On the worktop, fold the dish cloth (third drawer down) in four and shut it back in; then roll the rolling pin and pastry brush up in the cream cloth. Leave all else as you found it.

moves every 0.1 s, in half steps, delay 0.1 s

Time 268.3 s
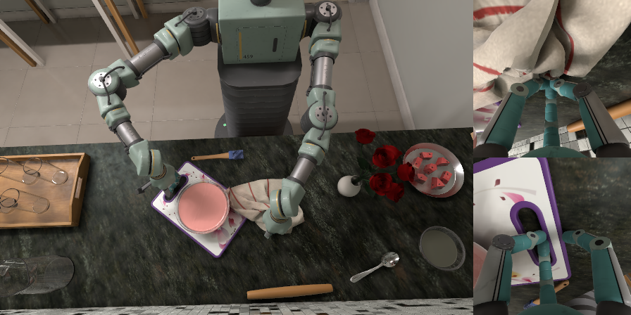C569 R425742318501600499483501599021t500482644i517516646m491490642e390670378 L520742274493597478599503484000t500502646i504494646m494495647e554680351

hold
Lt500477483i472520474m530519473
Lt500487490i481515484m520514483
Lt500507498i501503496m501503495
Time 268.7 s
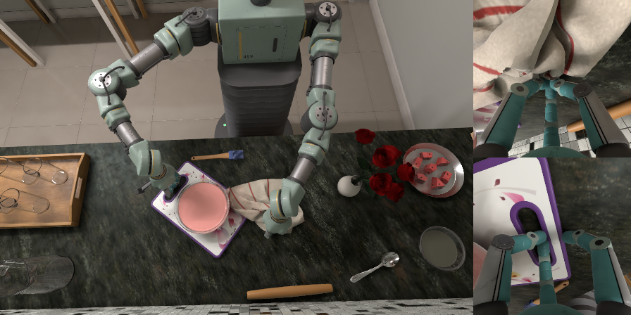C569 R425742318501600499483501599021t500482643i517516645m491489641e390670378 L520742274493597478599503484000t500502646i504494646m494495647e554680351

Lt500518501i516495501m486494500
Lt500518502i519493502m484492501
L507520503t500525504i521492504m483491502
Lt500526506i523491506m486491502
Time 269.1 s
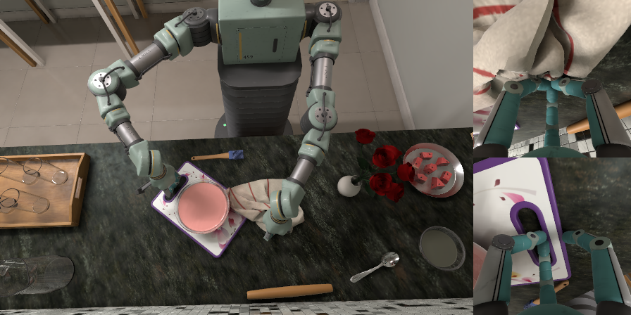C569 R425742318501600499483501599021t500482643i517516645m491490641e389670378 L521743274494597478599503484006t500508641i506493641m487493645e554681351

Lt500525506i524491507m495497501
Lt500522506i524491507m501500500
Lt500506503i508498504m505503498
R490514504 L504522506t500492499i495504499m514508494
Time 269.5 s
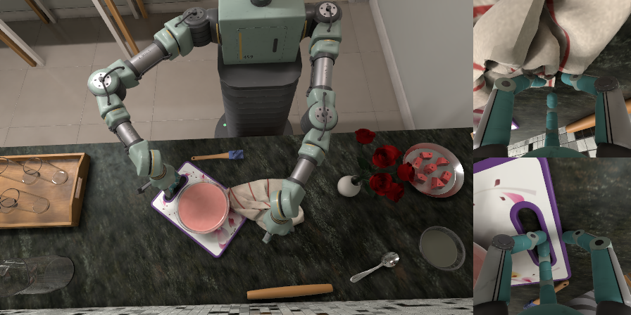C569 R425742318501600499483501599021t500482643i517516645m491490641e389670378 L521742274494597477599502484033t500526644i516490642m475486647e554680351

Lt500482494i484510493m522513488
L502520507t500478490i478514487m525515484
L494514509t500486495i485509492m514508492
R489512506 L494504509t500497502i496503500m503501501
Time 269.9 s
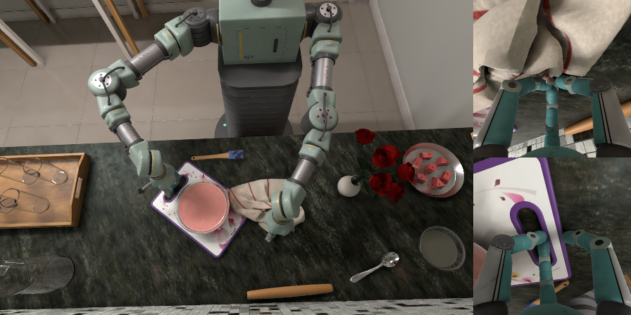C569 R425742318501600500483501599021t500482643i517516645m491490641e389670378 L522744274495597478599501485000t500511639i505497638m494497637e554681351

L494498509t500501504i501500503m498498504
L496490511t500502503i502499503m497498504
L495476513t500499503i501500503
L498460516i500500503m499499503
